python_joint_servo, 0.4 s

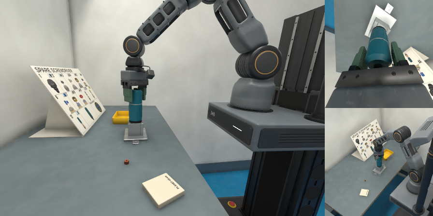R joints 8 30 105 0 46 -142, 505 -65 160, -2 0 -100, 72 69 -1, 58. Torso joints 504. Base. Camera 469 522 259, -12 -97 -23, -99 12 4
arm.servo_j([0.144, 0.527, 1.830, -0.002, 0.800, -2.477])
arm.gripper.move(0.058)
torso.move(0.504)
base.move(0.000, 0.000, 0.000)

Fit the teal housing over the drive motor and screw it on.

arm.servo_j([0.143, 0.525, 1.834, -0.004, 0.791, -2.922])
arm.gripper.move(0.042)
